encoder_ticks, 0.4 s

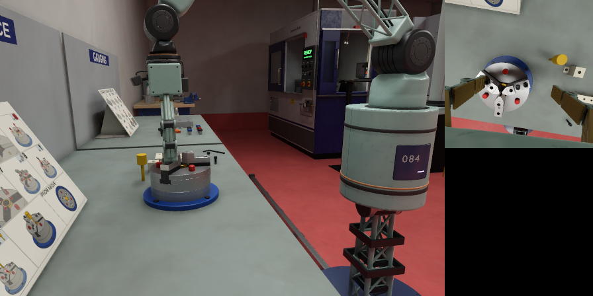R joints 82 45 101 1 35 5, 147 -778 109, 1 2 -100, -100 -4 -1, 176. Torso joints 219. Camera 974 -759 307, -96 15 -22, 16 99 -1
2978,2562,3198,2060,2441,2105,176,219

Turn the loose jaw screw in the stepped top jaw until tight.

2976,2536,3267,2049,2390,2432,176,219
